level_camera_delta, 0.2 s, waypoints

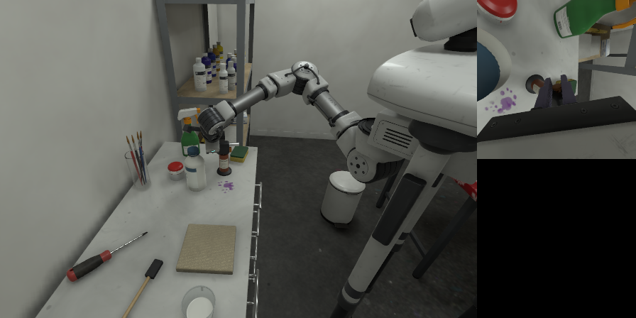R -98 474 797, -8 77 63, -8 -64 77, 18. Camera 1463, 0 56 83, 100 -1 0

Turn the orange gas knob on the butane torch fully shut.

R500500500500500500516
